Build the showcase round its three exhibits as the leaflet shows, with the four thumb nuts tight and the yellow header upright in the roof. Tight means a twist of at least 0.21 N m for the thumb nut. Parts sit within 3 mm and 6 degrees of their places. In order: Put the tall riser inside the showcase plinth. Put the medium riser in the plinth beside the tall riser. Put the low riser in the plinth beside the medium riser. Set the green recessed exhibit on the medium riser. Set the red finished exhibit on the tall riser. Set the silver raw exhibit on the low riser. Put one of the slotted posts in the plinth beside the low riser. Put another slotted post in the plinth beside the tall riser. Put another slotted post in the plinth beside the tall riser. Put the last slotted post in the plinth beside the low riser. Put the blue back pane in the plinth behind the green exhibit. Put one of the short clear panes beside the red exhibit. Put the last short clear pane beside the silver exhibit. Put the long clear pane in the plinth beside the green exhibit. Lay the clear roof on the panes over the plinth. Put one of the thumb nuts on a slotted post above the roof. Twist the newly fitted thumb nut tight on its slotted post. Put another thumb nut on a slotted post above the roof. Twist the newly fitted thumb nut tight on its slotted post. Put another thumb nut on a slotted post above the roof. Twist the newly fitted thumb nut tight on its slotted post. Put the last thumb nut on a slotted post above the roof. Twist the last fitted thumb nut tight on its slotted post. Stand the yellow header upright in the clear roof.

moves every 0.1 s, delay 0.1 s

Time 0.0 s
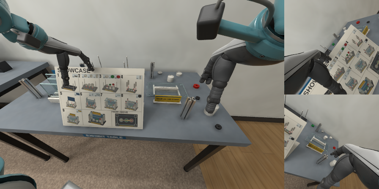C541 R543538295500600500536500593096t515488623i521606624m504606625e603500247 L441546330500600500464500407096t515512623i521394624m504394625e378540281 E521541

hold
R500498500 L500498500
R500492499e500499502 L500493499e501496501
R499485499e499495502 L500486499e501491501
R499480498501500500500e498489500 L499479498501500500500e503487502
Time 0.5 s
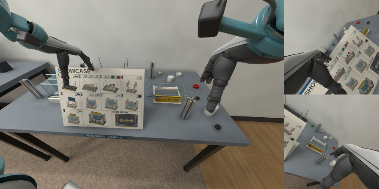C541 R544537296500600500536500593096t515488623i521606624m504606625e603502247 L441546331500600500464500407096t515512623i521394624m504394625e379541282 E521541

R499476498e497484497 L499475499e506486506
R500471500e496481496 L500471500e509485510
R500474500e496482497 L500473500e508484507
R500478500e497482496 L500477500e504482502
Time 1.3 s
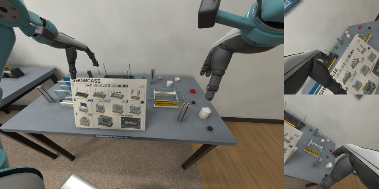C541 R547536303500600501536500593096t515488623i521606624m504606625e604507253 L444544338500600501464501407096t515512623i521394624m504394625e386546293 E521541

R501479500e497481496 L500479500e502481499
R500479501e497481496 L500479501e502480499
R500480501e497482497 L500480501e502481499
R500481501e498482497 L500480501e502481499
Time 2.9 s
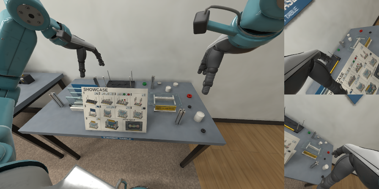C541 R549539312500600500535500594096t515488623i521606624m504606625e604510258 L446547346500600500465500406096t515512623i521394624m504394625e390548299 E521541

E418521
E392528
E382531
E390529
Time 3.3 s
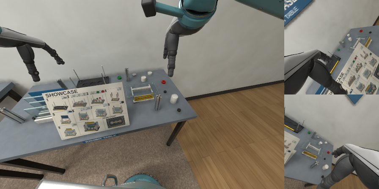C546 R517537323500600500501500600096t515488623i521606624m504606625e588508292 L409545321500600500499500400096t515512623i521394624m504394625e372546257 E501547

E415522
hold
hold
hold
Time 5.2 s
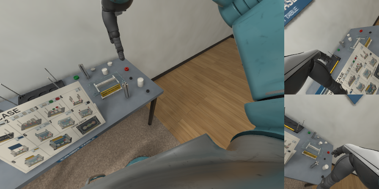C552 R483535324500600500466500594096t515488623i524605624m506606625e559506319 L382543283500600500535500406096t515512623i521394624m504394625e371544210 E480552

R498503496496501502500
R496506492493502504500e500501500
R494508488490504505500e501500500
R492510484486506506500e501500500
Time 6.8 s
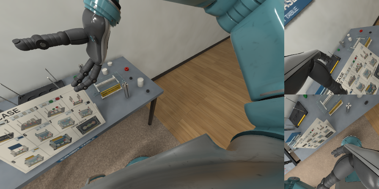C552 R456529288425512434509599508096t515488623i524605624m506606625e561510321 L382543283500600500535500406096t515512623i521394624m504394625e371544210 E480552

R473468530432539492500e504506502
R475473544430539491500e504506502
R480480554428538490500e503506502
R485490564426537491500e504507502
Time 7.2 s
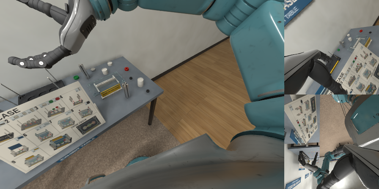C552 R444514302402484492497561421096t515488623i524605624m506606625e563512321 L382543283500600500534500406096t515512623i521394624m504394625e371544210 E480552

R491499573426537492500
R498509582427538495500
R506519587430539498500
R516529589434541500500
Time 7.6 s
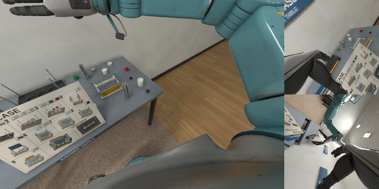C552 R440516338417527549444457429096t515488623i524606624m506606625e564515322 L382543283500600500535500406096t515512623i521394624m504394625e371544210 E480552

R526536587442543500500e501508502
R536540581451543499500e501508502
R543542572460540497500e500508502
R548540561468537495500e499507502
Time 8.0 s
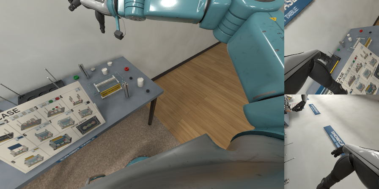C552 R451530369445566551426433508096t515488623i524605624m506606625e564517323 L382543283500600500535500406096t515512623i521394624m504394625e371544210 E480552

R550540550473534493500e498508502
R551537539476530491500e498507502
R549534528479526490500e497506502
R545531518481522490500
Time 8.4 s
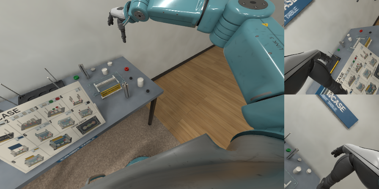C552 R472548391475589537441456567096t515488623i524605624m506606625e564520324 L382543283500600500535500406096t515512623i521394624m504394625e371544210 E480552

R539528510482518491500
R533523504483515493500
R528519500485512494500
R522515499488509495500
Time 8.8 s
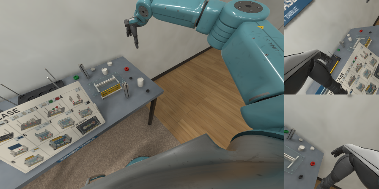C552 R491561395495599513461486591096t515488623i524605624m506606625e563522324 L382543283500600500535500406096t515512623i521394624m504394625e371544210 E480552

R517511498491507497500
R511507498494505498500
R507504498496502498500
hold
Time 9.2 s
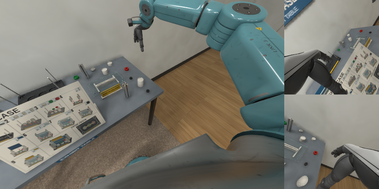C552 R498565394499600501469498595096t515488623i524605624m506606625e563523324 L382543283500600500535500406096t515512623i521394624m504394625e371544210 E480552

R500500500500500500500
hold
hold
R500502500i500498501
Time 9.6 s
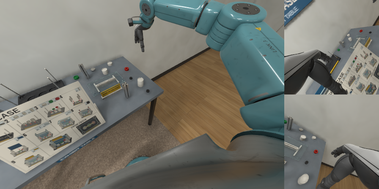C552 R498565393500600500469500595096t515488623i524605624m506606625e563523324 L382543283500600500535500406096t515512623i521394624m504394625e371544210 E480552

R500511500t500505501i500491501m500494500
R500522500t500511501i500486501m500488500
R500533500t500511501i500488500m500488500
R500540500t500512500i500497500m500488500
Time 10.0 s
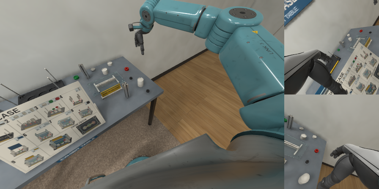C552 R498571393500600500469500595085t515496624i524594626m506598625e563525325 L382543283500600500534500406096t515512623i521394624m504394625e371544210 E480552

R500547500t500505500i500497500m500495500
R500550500i499500500m501500500
R500551500t500507501i500494500m500497500e496523502
R500551500500500500500t500502500i500499500m500498500e495521500
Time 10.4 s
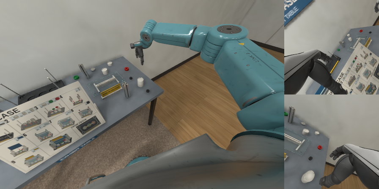C552 R498591393500600500469500595073t515503624i523591626m506592625e564534325 L382543283500600500535500406096t515512623i521394624m504394625e371544210 E480552

R500551500t500505500i500499500m500497500
R500550500t500511499i500495500m500494499
R501547500t500498500i500500499m501500500
R500541500i500501500m500501500
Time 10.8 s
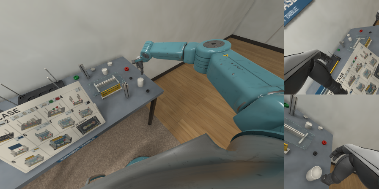C552 R498613393500600500469500595059t515512624i524586626m506586625e561544325 L382543283500600500535500406096t515512623i521394624m504394625e371544210 E480552

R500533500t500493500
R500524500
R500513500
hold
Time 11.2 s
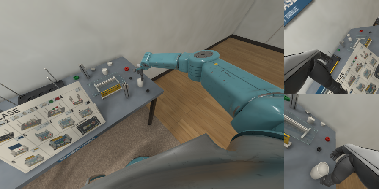C552 R498625393500600500469500595068t515505625i524589626m506588625e557553324 L382543283500600500535500406096t515512623i521394624m504394625e371544210 E480552

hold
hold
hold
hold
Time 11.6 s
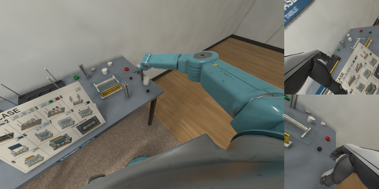C552 R498626393500600500469500595068t515505624i524589626m506588625e557553324 L382543283500600500535500406096t515512623i521394624m504394625e371544210 E480552

hold
hold
R507500503
R514500507e506497501
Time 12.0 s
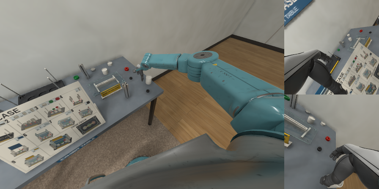C552 R498626393500600500469500595068t515505624i524589626m506588625e557553324 L382543283500600500535500406096t515512623i521394624m504394625e371544210 E480552

R520500509 L500500500
R522499510
R520500509
R516500507
